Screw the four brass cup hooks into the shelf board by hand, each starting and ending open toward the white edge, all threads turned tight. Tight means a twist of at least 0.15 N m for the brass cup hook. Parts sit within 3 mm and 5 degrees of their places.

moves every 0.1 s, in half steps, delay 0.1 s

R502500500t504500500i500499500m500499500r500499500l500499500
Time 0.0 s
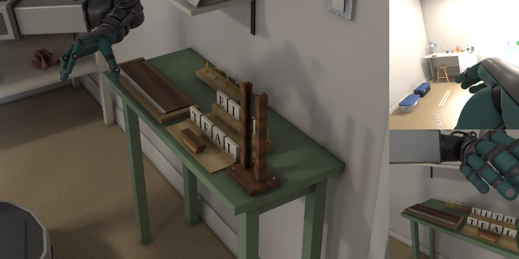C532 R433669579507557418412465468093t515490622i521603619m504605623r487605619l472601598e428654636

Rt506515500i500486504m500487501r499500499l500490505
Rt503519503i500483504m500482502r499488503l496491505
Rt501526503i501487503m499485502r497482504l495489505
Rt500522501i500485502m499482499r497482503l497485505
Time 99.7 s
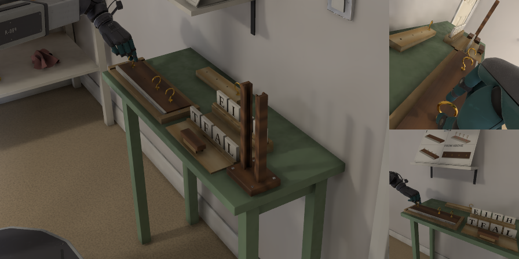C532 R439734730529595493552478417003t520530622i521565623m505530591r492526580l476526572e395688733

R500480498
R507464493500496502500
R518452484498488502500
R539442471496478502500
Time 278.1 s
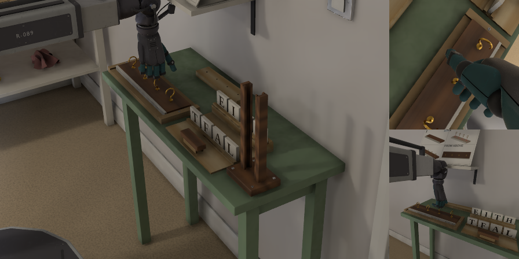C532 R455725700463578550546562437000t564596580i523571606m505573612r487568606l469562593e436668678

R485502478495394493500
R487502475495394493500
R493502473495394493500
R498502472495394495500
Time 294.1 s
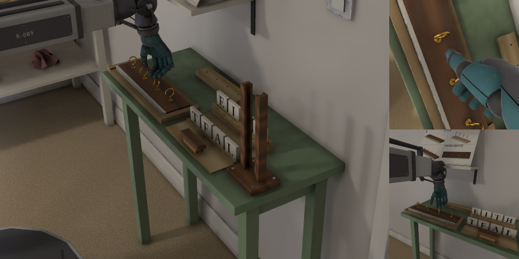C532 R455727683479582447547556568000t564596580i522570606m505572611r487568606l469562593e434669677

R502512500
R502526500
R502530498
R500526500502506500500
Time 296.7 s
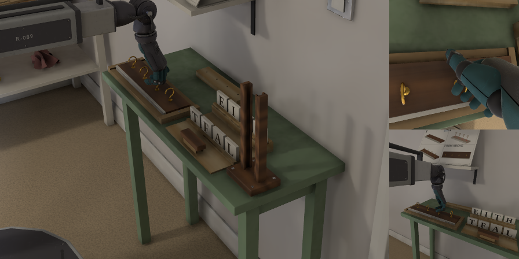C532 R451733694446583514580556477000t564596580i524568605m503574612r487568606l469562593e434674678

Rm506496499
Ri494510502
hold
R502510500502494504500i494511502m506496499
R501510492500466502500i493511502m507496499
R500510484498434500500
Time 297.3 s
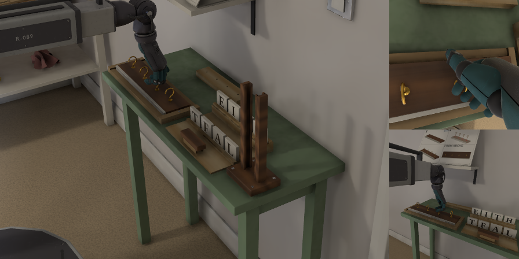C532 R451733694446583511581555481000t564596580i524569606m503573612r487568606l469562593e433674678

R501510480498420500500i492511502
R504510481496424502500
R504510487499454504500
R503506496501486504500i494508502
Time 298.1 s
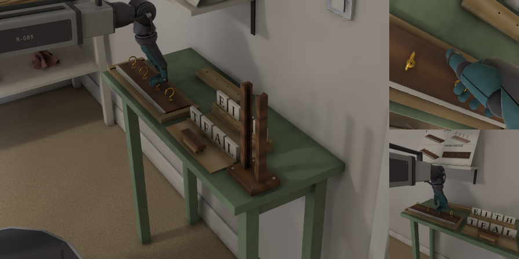C532 R451733690447584489583554512000t564596580i522572606m506571612r487568606l469562593e433674677

R503506512503540508500i495507502
R505506509503534508500m504500500
R505508507501522506500m504500500
hold
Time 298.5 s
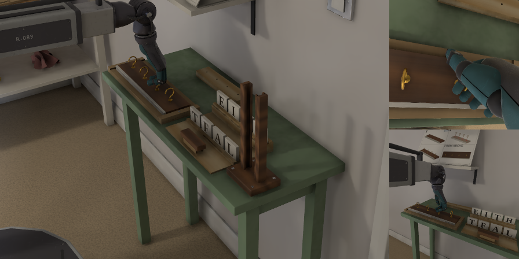C532 R451733693445583505583555490000t564596580i523571606m505572611r487568606l469562593e433674678

Rm505500501
R504508501i493508502
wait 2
R503506494500468502500
R504504483498436500500m506500501
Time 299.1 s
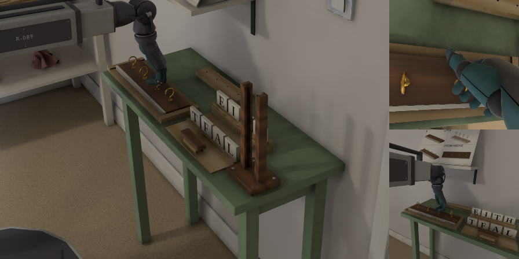C532 R451733693445583503583555492000t564596580i523571606m504573611r487568606l469562593e433674678

R506502481496426501500i493506501
R506500483496432501500
R506500487498452500500
R505498491498472500500i495502500
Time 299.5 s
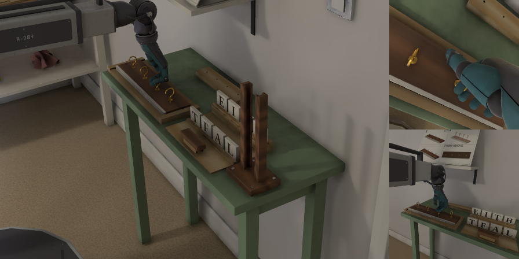C532 R451733688452584474578554532000t564596580i520575607m506573613r487568606l469562593e434673677

R503490496498486500500i496501500m504500499
R504480498i497499499
R502468498i497498499
R502464498i498497499m503499498
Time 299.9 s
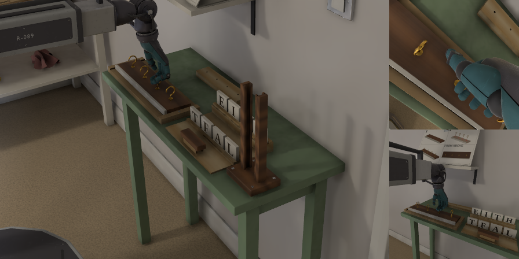C532 R452730687455584469575555538000t564596580i520576607m507574613r487568606l469562593e434670677

R502476498i498496499
Ri498495499m503499498
hold
Ri499495498m502500499
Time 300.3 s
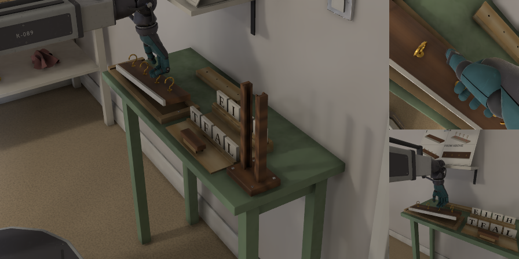C532 R452726687455583469575555538000t564596580i521574607m507572611r487568606l469562593e434668677

Ri499495498m502500500
R502504500i499495498
R502508500i500498500
R502514500i501501501m499500500
R502518498i502502501m498500501
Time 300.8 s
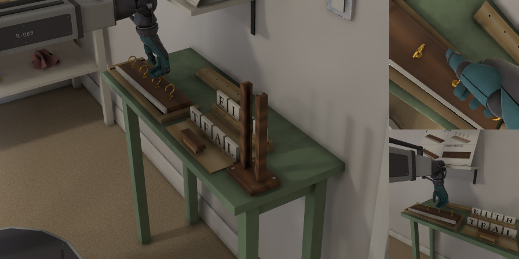C532 R452727687455584469575555538000t564596580i521568605m508573611r487568606l469562593e434669677

R502518498i501502501
R500520500
R500516500m499502501
R500514498m499502501
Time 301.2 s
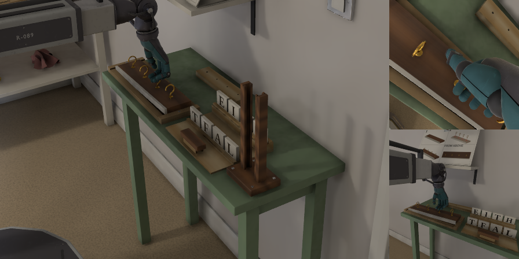C532 R452731687455584469575555538000t564596580i522570606m505572612r487568606l469562593e434672677

R502510498
R502508500m499501500
Ri501501500
Rm500499499
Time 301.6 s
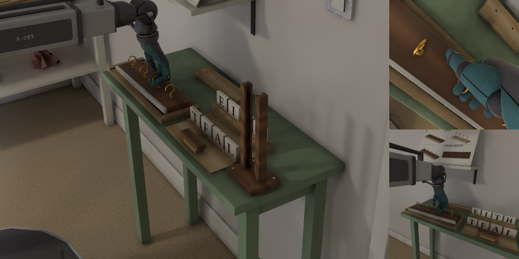C532 R452733687455584469575555538000t564596580i522570606m504574612r487568606l469562593e434674677

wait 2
Ri499499500
R500498500
R498496500m501499500
R498498502
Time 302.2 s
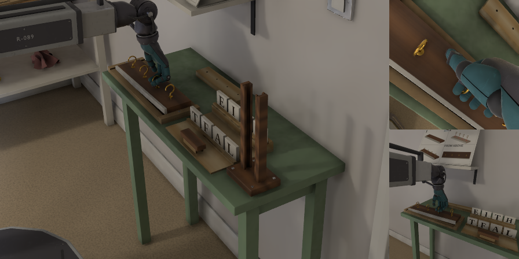C532 R452733688455584469575555538000t564596580i522570606m504573612r487568606l469562593e434673677

R498498502
R496498502
R496498502
R496500502
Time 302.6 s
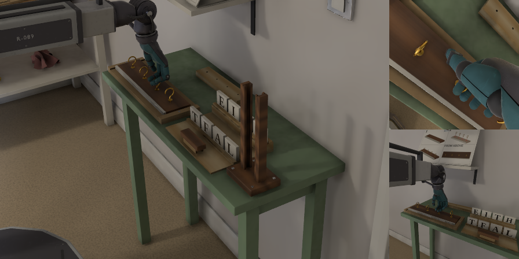C532 R451733688455584469575555537000t564596580i522570606m504574612r487568606l469562593e433673678

R497500504
hold
R498500502m502498499
R500502500m502497499
R502502500
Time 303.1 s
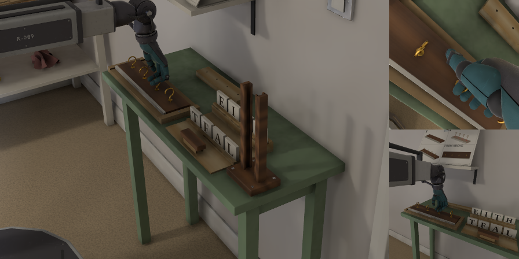C532 R451733688454584469575555537000t564596580i522570606m504574612r487568606l469562593e433673678

hold
hold
hold
R502502500
R504504499502502502500
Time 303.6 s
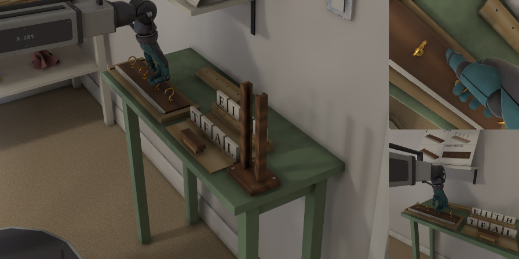C532 R452733688455584469575555537000t564596580i522570606m505572611r487568606l469562593e433674677

R501504506504528501500
R498502514504554503500
R498502516504562503500m500501500
R500502516504560503500i500501500
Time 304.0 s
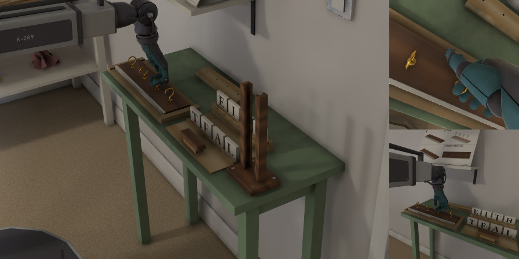C532 R451733690446583488582555513000t564596580i523569606m505571611r487568606l469562593e434674677

R500502516504554503500i500502500m501502501
R502502514502548504500
R503502510501528504500i499503501
R503504506500510502500i498504501
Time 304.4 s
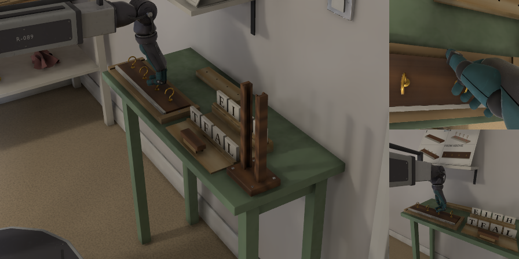C532 R451733693444583507582556487000t564596580i524568605m503573611r487568606l469562593e434674678

Ri498505501
R502506502502496502500m503500501
R501504494500470502500i497505501
R502504486498442500500i498505502
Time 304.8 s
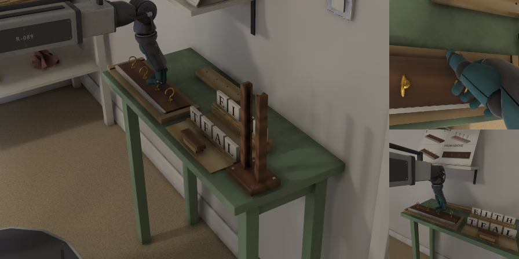C532 R451733693445583502583555494000t564596580i523569605m503573612r487568606l469562593e434674678

R504502483496426499500i498505502m503499501
R504500483496428499500i498504502m504500501
R504500487498448500500i498503501m503500500
R503500492498470500500
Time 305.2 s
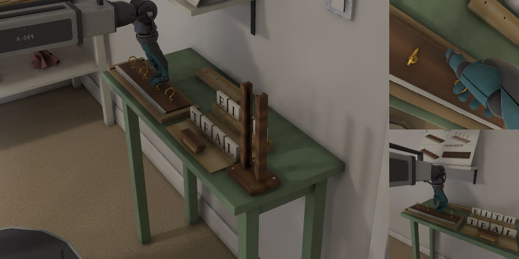C532 R452733688451584475578555531000t564596580i521573607m506573613r487568606l469562593e434673677

R501500496500486500500
R502500500i499500500
Ri500499499
Ri500498499m501500499
Ri500504501m501507501r500506502l500505502
